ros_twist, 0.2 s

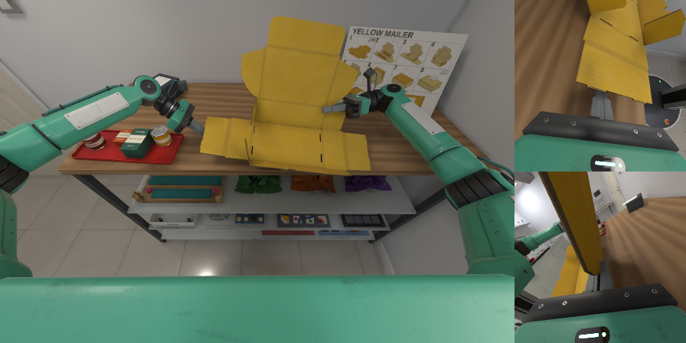R 693 -241 980, -6 99 -15, 93 0 -38, 3. L 644 180 917, -4 -69 -73, -100 5 1, 0. Base. Head 0 52. Camera 131 0 1355, 61 0 -79, -1 -100 0

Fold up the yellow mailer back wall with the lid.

right_twist: {linear: {x: 0.002, y: -0.002, z: -0.011}, angular: {x: 0.00, y: 0.00, z: 0.00}}
right_gripper: {position: 0.000}
left_twist: {linear: {x: -0.007, y: -0.096, z: -0.013}, angular: {x: 0.00, y: 0.00, z: 0.00}}
left_gripper: {position: 0.000}
cmd_vel: {linear: {x: 0.000, y: 0.000}, angular: {z: 0.00}}
head: {pan: 0.00, tilt: 0.00}
